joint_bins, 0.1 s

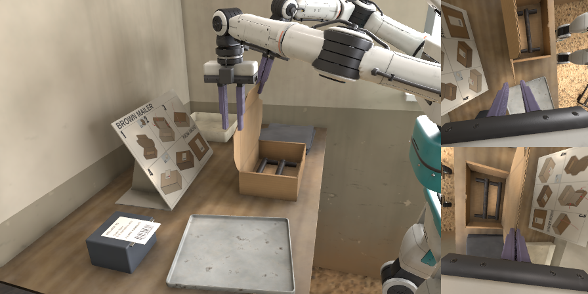R joints 120 19 -106 71 -75 83 -43, 597 -109 289, 30 1 -95, 95 3 30, 2. L joints 109 14 -99 46 -73 98 -56, 601 147 251, 0 -4 -100, -100 -3 0, 30. Torso joints 385. Base. Camera 328 921 537, 34 -85 -39, -93 -36 -5

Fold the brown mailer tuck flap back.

134 138 123 158 108 113 151 6 128 128 128 128 128 128 128 60 128 128 128 128
